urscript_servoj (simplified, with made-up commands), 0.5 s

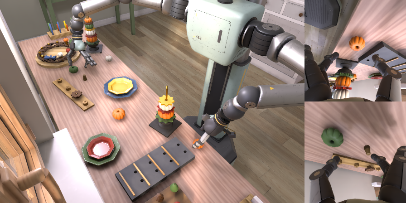R joints 106 73 -122 63 -58 30 -41, 559 -609 78, 33 27 -90, -61 80 1, 80, tips 0 -50 145, 23 101 131, 0 48 147, -23 103 129. L joints 90 76 -101 130 -57 0 -16, 423 235 62, 16 -39 -91, 93 38 0, 86, tips 0 53 145, 23 -103 129, 0 -50 147, -23 -102 129. Torso joints 663. Base. Camera 977 560 839, -48 -55 -68, -75 66 -1
right: servoj([1.8580, 1.2766, -2.1373, 1.0981, -1.0163, 0.5252, -0.7069])
right: rq_move(93)
right: set_thumb([0.000, -0.050, 0.145])
right: set_index([0.023, 0.101, 0.131])
right: set_middle([0.000, 0.048, 0.147])
right: set_ring([-0.023, 0.103, 0.129])
left: servoj([1.5683, 1.3221, -1.7668, 2.2605, -0.9932, -0.0067, -0.2827])
left: rq_move(82)
left: set_thumb([0.000, 0.053, 0.145])
left: set_index([0.023, -0.103, 0.129])
left: set_middle([0.000, -0.050, 0.147])
left: set_ring([-0.023, -0.102, 0.129])
set_torso([0.663])
set_base([0.000, 0.000, 0.0000])

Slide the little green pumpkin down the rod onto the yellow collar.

right: servoj([1.7434, 1.1480, -2.1883, 0.7706, -0.9432, 0.7024, -0.7293])
right: rq_move(92)
right: set_index([0.023, 0.103, 0.129])
left: servoj([1.5694, 1.3233, -1.7661, 2.2622, -0.9946, -0.0059, -0.2817])
left: rq_move(81)
left: set_ring([-0.023, -0.103, 0.129])
set_base([0.000, 0.000, 0.0003])
